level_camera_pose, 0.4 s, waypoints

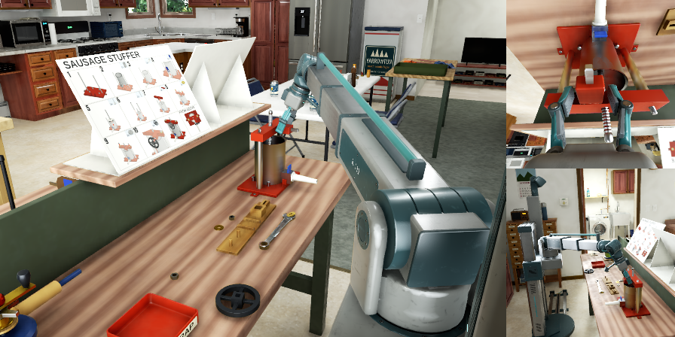R 105 397 1393, -34 92 16, -44 0 -90, 58. Base. Camera 603, 0 37 93, 100 0 0
R526599598466592516456500410058 B500500500

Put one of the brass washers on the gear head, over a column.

R532583595466593517457500410058
